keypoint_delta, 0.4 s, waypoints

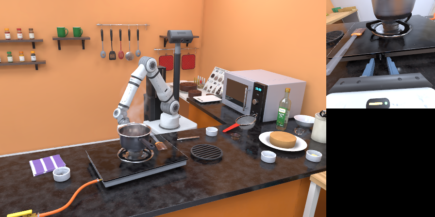R -164 701 1435, 43 43 -80, -88 2 -47, 35. Base. Camera 740, 1 33 94, 100 -2 0

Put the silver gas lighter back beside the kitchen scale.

R490482518503499500503500500 B500500500
